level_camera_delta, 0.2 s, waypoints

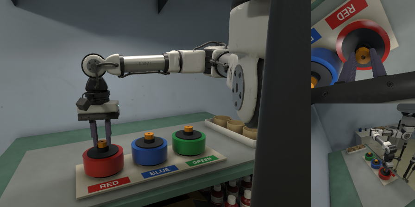R -169 226 553, 0 100 0, -100 0 -8, 27. Base. Camera 1140, -1 21 98, 100 4 0

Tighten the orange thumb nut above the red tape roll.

R500500500501557501473 B500500500
